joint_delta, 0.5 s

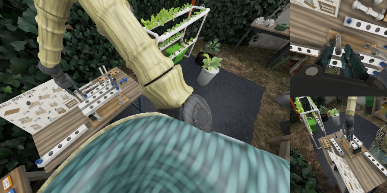R joints 127 7 23 96 -38 -40 47, 779 -84 266, 1 0 -100, -12 -99 0, 28. Torso joints 797. Base. Camera 94 -57 853, 33 -44 -83, -80 -60 0

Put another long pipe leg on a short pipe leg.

R498562494443496440426505 B500500500
